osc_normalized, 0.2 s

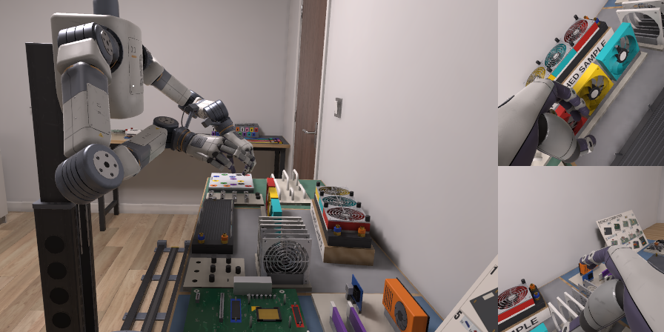R 440 -185 1082, 78 17 -60, 44 -83 33, 96, tips 15 -12 123, 23 104 125, 6 105 125, -10 40 66, -22 39 60. L 449 103 991, 0 0 -100, -91 42 0, 28, tips 15 -25 124, 24 -68 125, 7 -68 125, -10 -40 66, -21 -39 60. Base. Camera 419 -1158 1299, 5 97 -22, 100 -4 3

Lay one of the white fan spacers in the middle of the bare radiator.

[0.040, -0.001, -0.020, -0.074, 0.006, 0.147, -0.61, 0.000, 0.071, 0.007, 0.000, -0.058, 0.004, -0.001, -0.052, 0.001, 0.000, 0.000, 0.000, 0.000, 0.000, 0.000, 0.054, -0.082, 0.059, -0.127, 0.031, 0.066, 0.41, 0.000, 0.000, 0.000, 0.000, 0.000, 0.000, 0.000, 0.000, 0.000, 0.000, 0.000, 0.000, 0.000, 0.000, 0.000, 0.000, 0.000, 0.000]
